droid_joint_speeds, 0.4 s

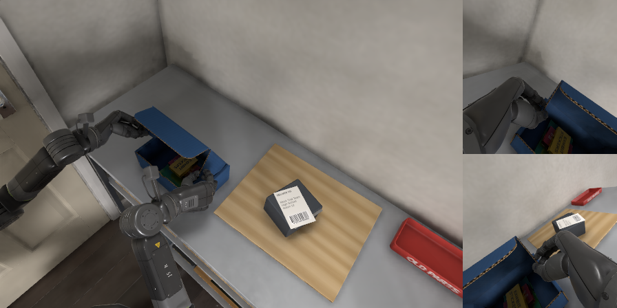R joints 51 9 -49 104 -12 -87 122, 603 -2 162, 68 52 -52, 61 -79 1, 3, tips 15 37 124, 21 57 126, 4 53 124, -13 48 122, -27 51 109. L joints 33 28 -15 115 10 -72 97, 603 231 162, 67 -54 -51, -63 -78 0, 4, tips 15 -33 125, 21 -55 127, 4 -50 123, -12 -47 122, -28 -49 110. Torso joints 237. Base. Camera 311 -314 856, 46 35 -81, 65 -76 4

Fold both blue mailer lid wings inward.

[-0.16, 0.06, -0.04, 0.09, -0.09, 0.07, 0.05, 1.00, -0.003, 0.002, -0.002, 0.000, 0.000, 0.000, 0.000, 0.003, 0.003, 0.002, 0.000, 0.000, 0.000, 0.000, 0.000, -0.23, 0.03, 0.04, 0.07, -0.03, 0.17, 0.01, 1.00, 0.000, 0.000, 0.000, 0.000, 0.000, 0.000, 0.000, 0.000, 0.000, 0.000, 0.000, 0.000, 0.000, 0.000, 0.000, 0.000, 0.000, 0.000, 0.000]
